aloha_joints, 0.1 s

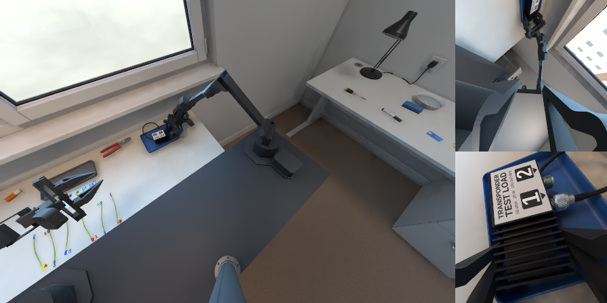R joints 24 48 83 56 39 82, 526 -143 17, 11 62 -78, 98 -18 -1, 66. L joints 41 -22 148 117 36 167, 259 160 296, 28 -92 -25, 53 -7 85, 32. Camera -154 -44 752, 41 -34 -85, -64 -77 0
[0.709, -0.390, 2.576, 2.048, 0.620, 2.922, 0.48, 0.425, 0.843, 1.454, 0.980, 0.676, 1.434, 1.00]

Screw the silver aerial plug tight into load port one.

[0.709, -0.390, 2.576, 2.048, 0.620, 2.922, 0.48, 0.425, 0.835, 1.466, 0.968, 0.677, 1.436, 1.00]
